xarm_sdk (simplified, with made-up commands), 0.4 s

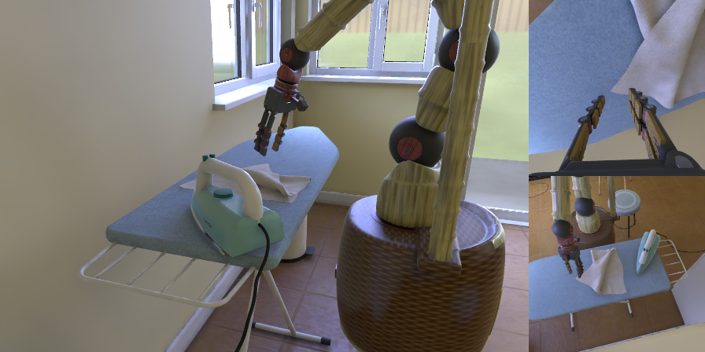R 441 -121 944, 29 -9 -95, 47 88 7, 50. Camera 76 984 1254, 31 -89 -33, -95 -32 0
arm.set_servo_cartesian([440.8, -121.3, 944.2, 176.1, 17.2, 150.4])
arm.set_gripper_position(319)

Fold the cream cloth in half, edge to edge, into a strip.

arm.set_servo_cartesian([446.3, -124.8, 928.0, 176.3, 17.5, 150.5])
